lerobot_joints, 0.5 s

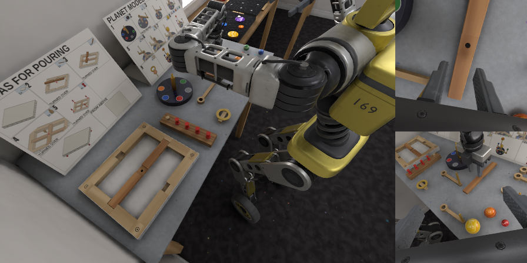R joints 19 46 14 127 -74 88 -25, 363 -191 263, 26 85 -46, 95 -30 -1, 110. L joints 83 16 -90 79 -101 93 86, 491 62 64, 2 12 -99, 38 -92 -10, 36. Torso joints 371. Base. Camera -43 549 604, 43 -33 -84, -64 -77 -2
{"right_j1.pos": 19.4, "right_j2.pos": 45.6, "right_j3.pos": 14.0, "right_j4.pos": 126.8, "right_j5.pos": -73.8, "right_j6.pos": 88.1, "right_j7.pos": -25.4, "right_grip.pos": 100, "left_j1.pos": 82.7, "left_j2.pos": 15.8, "left_j3.pos": -89.6, "left_j4.pos": 79.0, "left_j5.pos": -100.9, "left_j6.pos": 92.8, "left_j7.pos": 85.6, "left_grip.pos": 33, "t1.pos": 370.7, "forward.pos": 0.0, "left.pos": 0.0, "turn_left.pos": 0.0}

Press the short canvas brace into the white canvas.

{"right_j1.pos": 19.4, "right_j2.pos": 45.6, "right_j3.pos": 14.0, "right_j4.pos": 126.8, "right_j5.pos": -73.8, "right_j6.pos": 88.1, "right_j7.pos": -25.4, "right_grip.pos": 100, "left_j1.pos": 80.8, "left_j2.pos": 15.5, "left_j3.pos": -90.6, "left_j4.pos": 77.9, "left_j5.pos": -102.5, "left_j6.pos": 90.7, "left_j7.pos": 85.4, "left_grip.pos": 33, "t1.pos": 370.7, "forward.pos": 0.0, "left.pos": 0.0, "turn_left.pos": 0.0}
